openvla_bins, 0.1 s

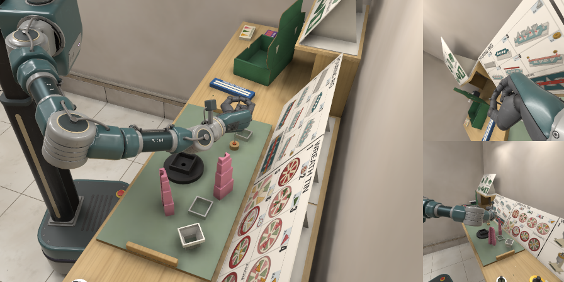R 83 -127 1135, 9 -68 73, 98 19 5, 0, tips 17 40 106, 19 51 109, 7 44 69, -10 40 61, -21 40 56. Base. Camera 891, 3 -73 -68

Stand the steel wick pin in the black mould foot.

128 123 124 128 128 128 0 128 128 128 128 128 127 128 128 128 128 128 128 128 128 127 128 128 128
